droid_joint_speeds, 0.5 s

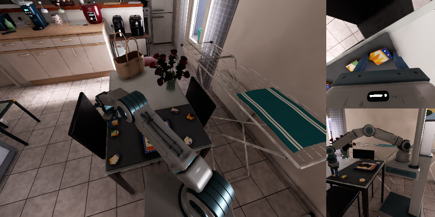R joints -43 65 4 58 -4 57 -33, 542 474 778, 0 1 -100, 98 -19 0, 71. Torso joints 480. Base. Camera 3 147 1491, 68 -3 -74, -4 -100 0

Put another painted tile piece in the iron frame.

[0.04, -0.22, 0.00, 0.21, 0.01, 0.01, 0.01, 0.39, 0.000, 0.000, 0.000, 0.000]
